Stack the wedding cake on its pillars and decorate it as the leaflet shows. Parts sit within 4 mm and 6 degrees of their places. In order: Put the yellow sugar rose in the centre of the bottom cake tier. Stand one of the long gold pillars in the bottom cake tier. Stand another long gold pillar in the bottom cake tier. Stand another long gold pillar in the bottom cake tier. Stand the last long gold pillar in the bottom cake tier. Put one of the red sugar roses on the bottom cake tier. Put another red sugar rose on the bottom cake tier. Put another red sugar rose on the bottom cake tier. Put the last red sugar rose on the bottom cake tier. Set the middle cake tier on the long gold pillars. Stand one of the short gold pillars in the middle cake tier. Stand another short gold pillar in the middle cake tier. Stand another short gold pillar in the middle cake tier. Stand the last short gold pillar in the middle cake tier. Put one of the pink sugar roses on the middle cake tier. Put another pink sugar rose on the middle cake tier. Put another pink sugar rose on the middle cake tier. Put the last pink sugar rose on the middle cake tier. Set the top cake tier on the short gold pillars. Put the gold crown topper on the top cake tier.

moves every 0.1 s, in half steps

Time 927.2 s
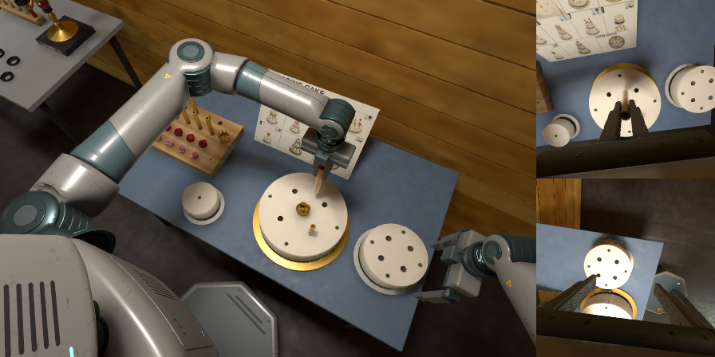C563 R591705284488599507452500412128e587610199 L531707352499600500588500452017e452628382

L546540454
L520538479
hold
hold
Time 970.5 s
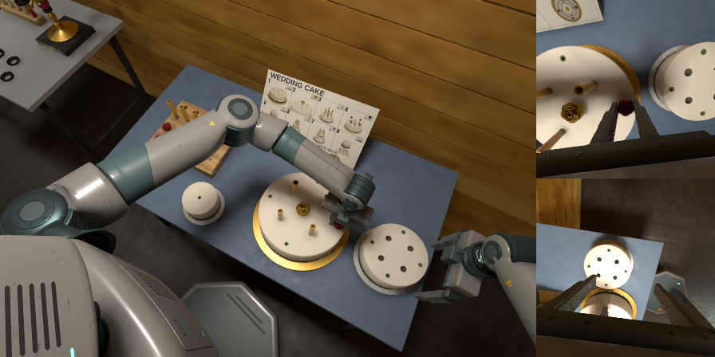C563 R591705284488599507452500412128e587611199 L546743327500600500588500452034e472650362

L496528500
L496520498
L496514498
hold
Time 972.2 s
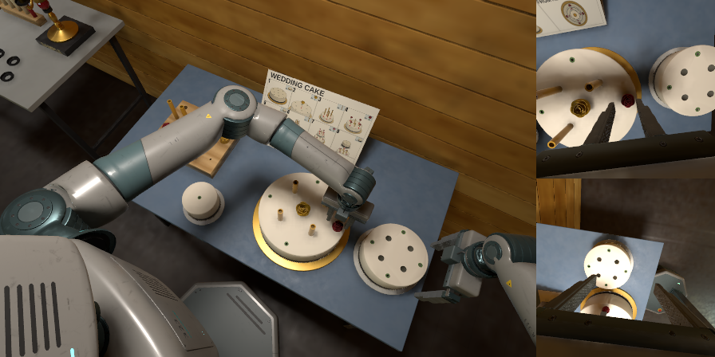C563 R591705284488599507452500412128e587610199 L544733328500600501588500452047e470643366

L412426563499488502500e424452574
L395456575499484502500e407470578
L385482581497482501500e393486578
L381496583497482501500e383492575
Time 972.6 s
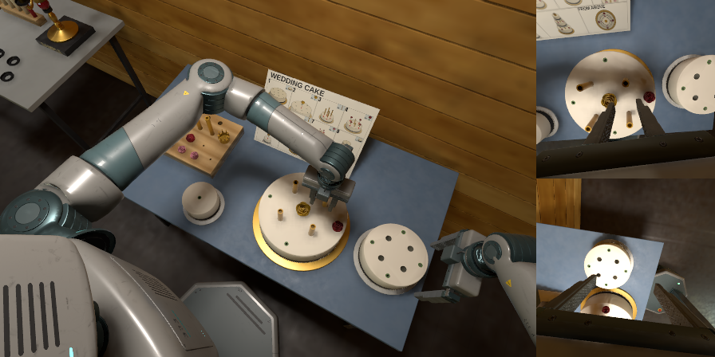C563 R591705284488599507452500412128e587610199 L529724339500600500591500459047e456637379

L381502585499482502500e380494569
L381502585500482500500e383494559
L381504585502482501500
L381504585499482502500
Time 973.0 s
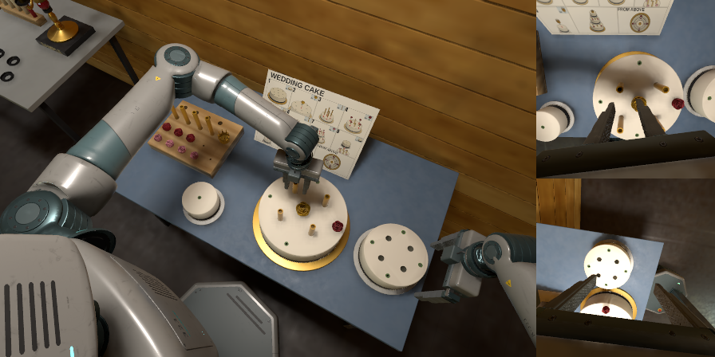C563 R591705284488599507452500412128e587611199 L510724353501600500595499468047e435635390

L381504585499482502500
L381504585499482502500
L381504585500482500500e370492526
L381504583500482500500
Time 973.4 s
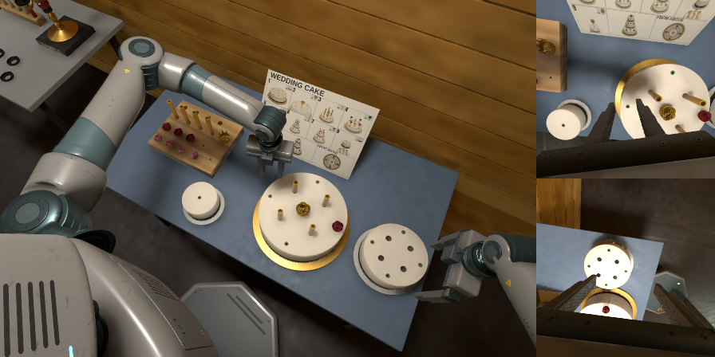C563 R591705284488599507452500412128e587611199 L491725368500600500598500478047e413635396

L381504585500482500505
L380504583501482503500
L381504585501482503500
L381504583502482501500e380492493
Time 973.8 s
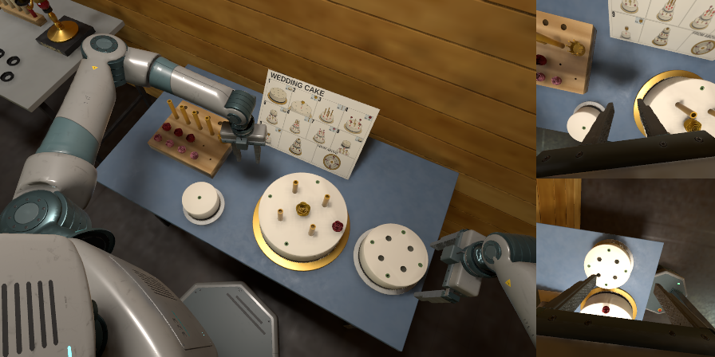C563 R591705284488599507452500412128e587611199 L472726382500600500599500488052e391634398

L382504586500482500500e383490488
L383502584500482500500
L381504585500482500500
L381504583500482500500
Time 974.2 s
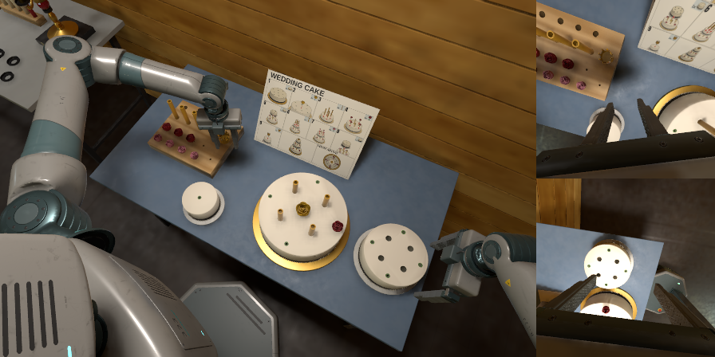C563 R591705284488599507452500412128e587611199 L453727396500600500600500498052e371633395

L381504583502482501500
L383504584502482501500
L383506584502482501500e425496471
L383512584500482500500e431494472
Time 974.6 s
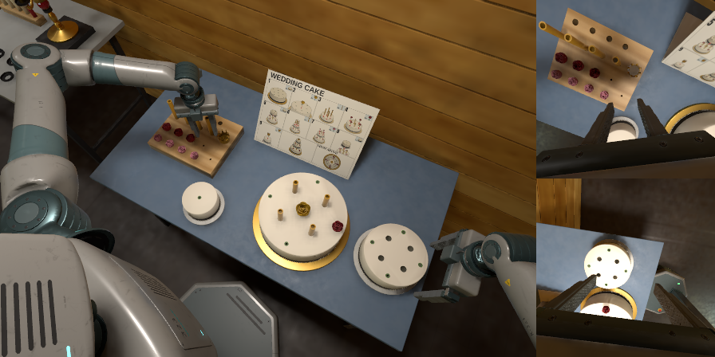C563 R591705284488599507452500412128e587611199 L434728410500600500600500508052e355633390

L388526580500482500500
L395550575500482500500
L412576563502482501500
L431602548502482501500
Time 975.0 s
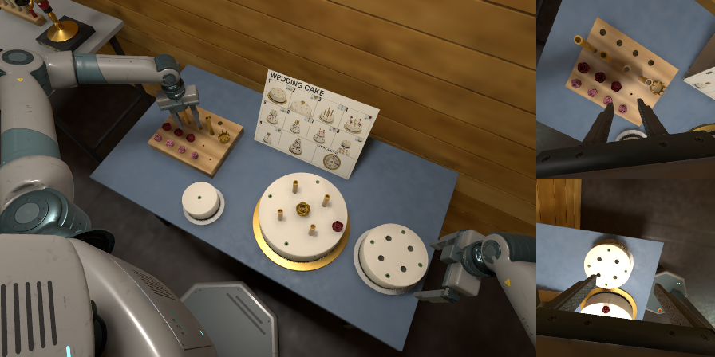C563 R591705284488599507452500412128e587611199 L417735423501600499598499519052e347634386

L453610530502484501500
L474600516502486501500
L490572506502490501500
hold
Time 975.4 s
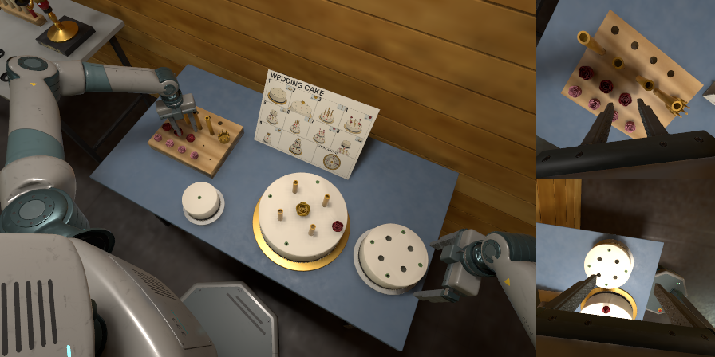C563 R591705284488599507452500412128e587611199 L411752427500600499596500527052e350639387

L498514499
hold
hold
hold
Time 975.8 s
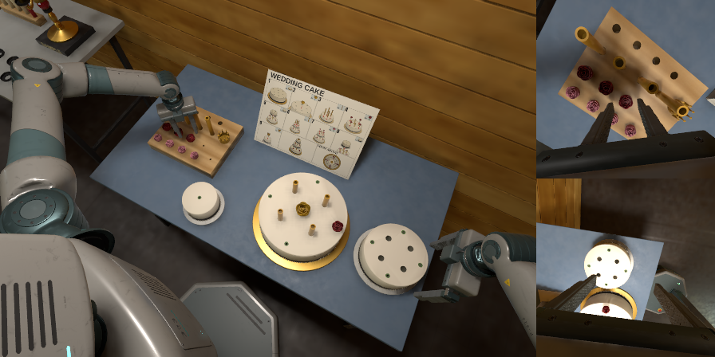C563 R591705284488599507452500412128e587611199 L410754427500600500596500528052e350640388

hold
hold
L502498496
L503496495
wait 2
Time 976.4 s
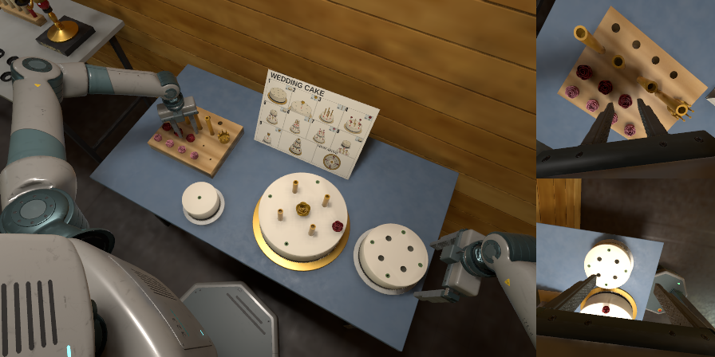C563 R591705284488599507452500412128e587611199 L411754427500600500596500528052e350640388

hold
L499512497e516498508
L499526497e519506507
L499538497
L499542497
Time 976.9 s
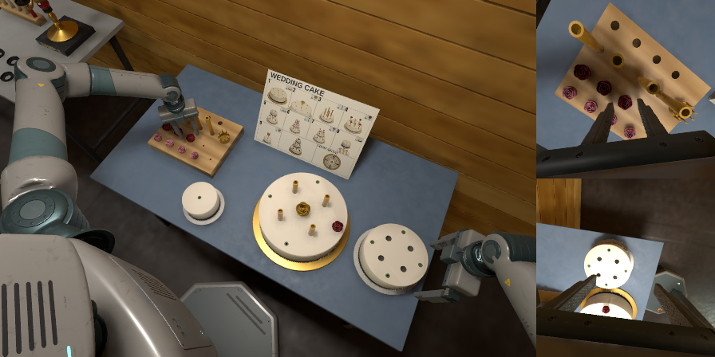C563 R591705284488599507452500412128e587611199 L411757427500600500596500528052e352641388

L499540497
L499530497
L499518497
L499510497
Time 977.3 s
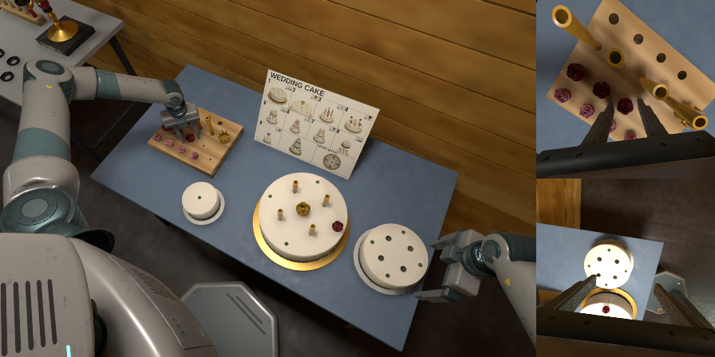C563 R591705284488599507452500412128e587611199 L411763426500600500596500528052e354643389

hold
hold
hold
L500498500500500500480
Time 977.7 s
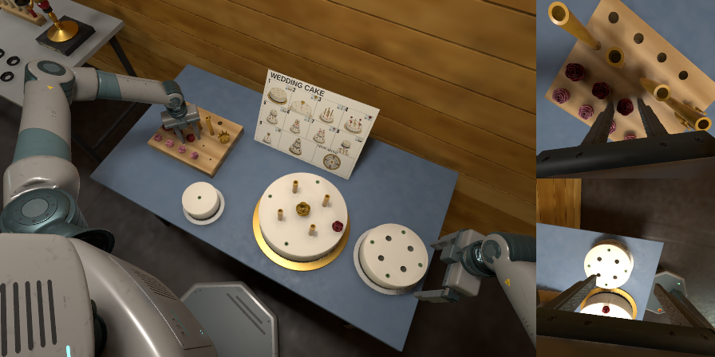C563 R591705284488599507452500412128e587611199 L411764426500600500596500528052e355644389

hold
hold
L499498497500500500497
hold
L499498497500500500496
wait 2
L499472497
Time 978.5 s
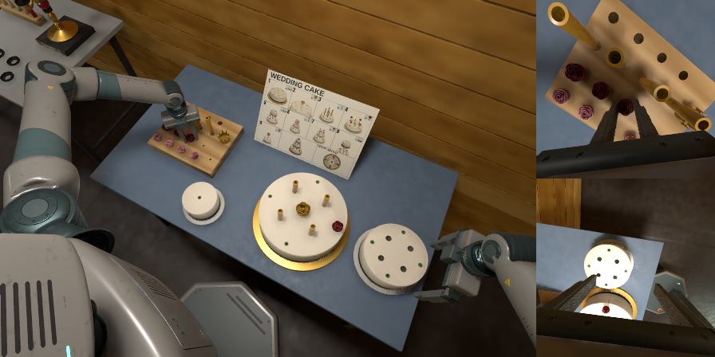C563 R591705284488599507452500412128e587611199 L411764426500600500596500528034e355644389

L499442497
L502404496
L505380491
L517372475500502500500
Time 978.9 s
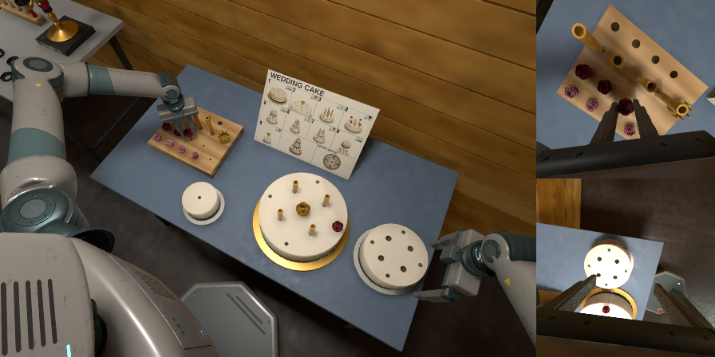C563 R591705284488599507452500412128e587611199 L411752426500600500596500528034e350639387

L533378456500504500500e475458492
L552402432500510500500
L571428413499516502500
L581456398499520502500
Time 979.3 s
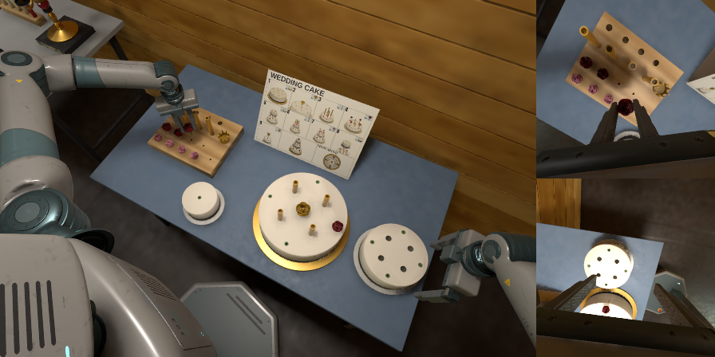C563 R591705284488599507452500412128e587611199 L418735417500600501597500523034e346633386

L588474392498522499500
L587486390498522499500e554500525
L588490388498522499500
L588490388500522500500
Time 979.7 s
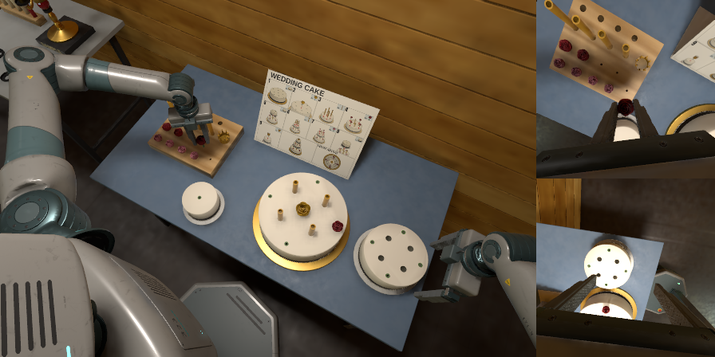C563 R591705284488599507452500412128e587611200 L433731400500600500599500511034e354633390

L588492388500522500500
L590492389498522499500e595510530
L590492389498520499500e606508529
L590490389498520499500e617510526
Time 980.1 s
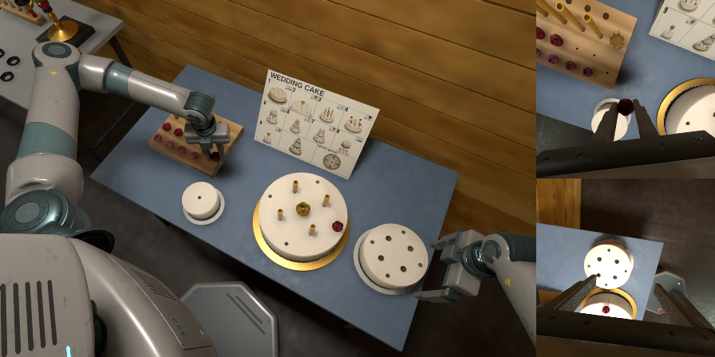C563 R591705284488599507452500412128e588611199 L448730382500600500600500499034e368635395

L588490388500522500500e623512522
L588490388500522500500e628512518
L588492388500522500500e635510512
L588492388498522499500
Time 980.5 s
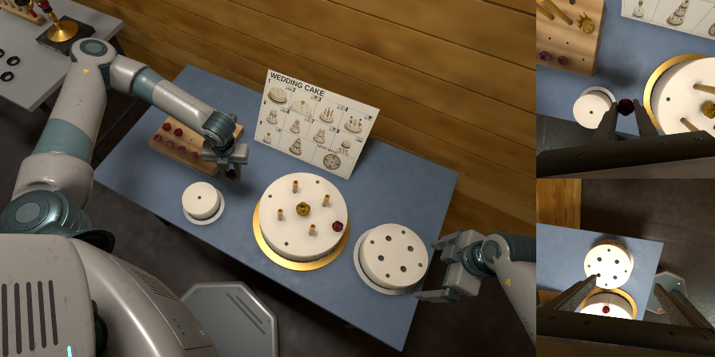C563 R591705284488599507452500412128e587611199 L462729364500600501599500487034e389637398

L588492388498522499500
L588490388498522499500
L588490388500522500500e649514479
L587490390500522500500e650510470
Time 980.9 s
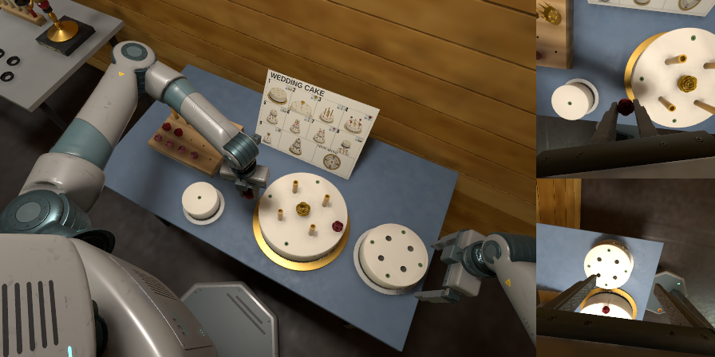C563 R591705284488599507452500412128e587610199 L477728346500600500597500475034e413639396

L589492390500522500500e650508461
L589490390499522497500e642508453
L589492390499522497500e641510444
L586498391499522497500e633514437
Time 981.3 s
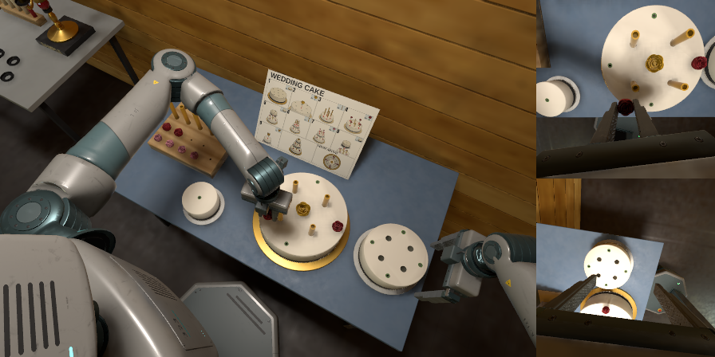C563 R591705284488599507452500412128e587611199 L492727328500600500593500463034e437640389

L581508398498520499500e620518435
L559528423498518499500
L536542451498514499500
L514538478
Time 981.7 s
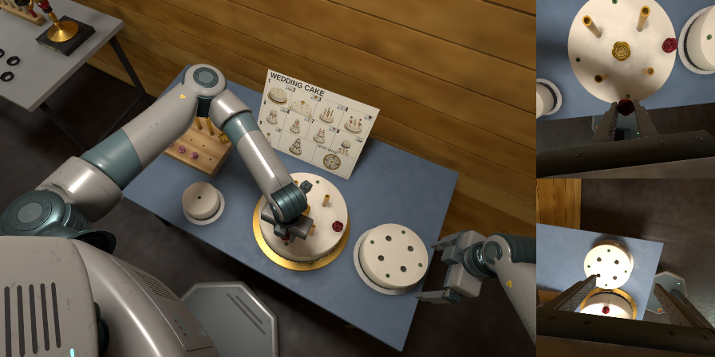C563 R591705284488599507452500412128e587611199 L503730314499600500588501453034e453644380

L502522492501504498500
hold
hold
hold
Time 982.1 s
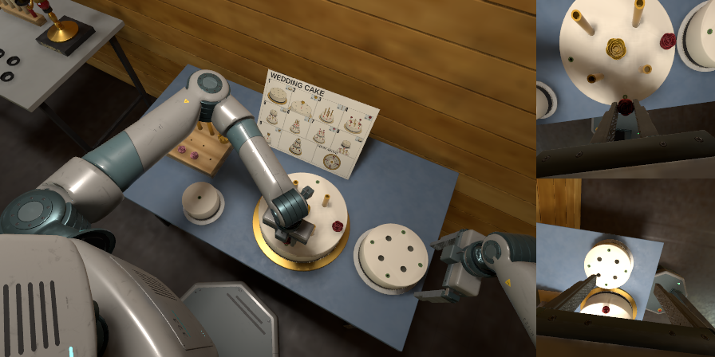C563 R591705284488599507452500412128e587610199 L504733313500600500588500452034e454646379

hold
hold
hold
L496498504
hold
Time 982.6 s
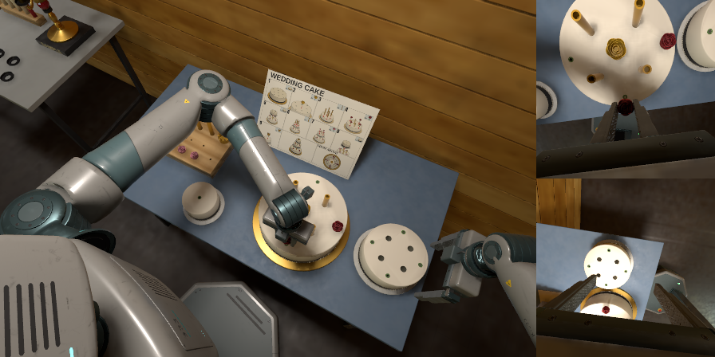C563 R591705284488599507452500412128e587611199 L504733313500600500588500452034e454646379

hold
hold
hold
L496508500
L496518500
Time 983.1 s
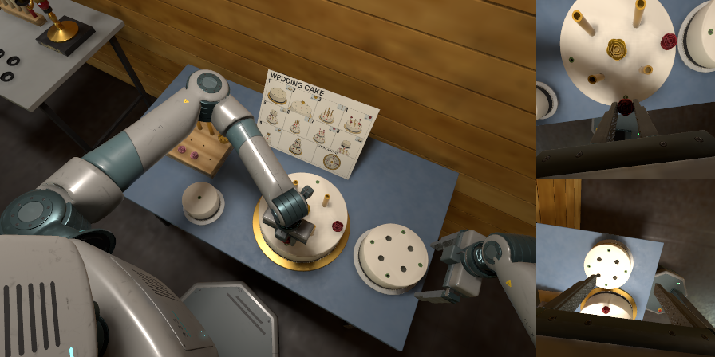C563 R591705284488599507452500412128e587611199 L504734314500600500588500452034e454646379

L497524501
L497522501
L498520499
L496520498
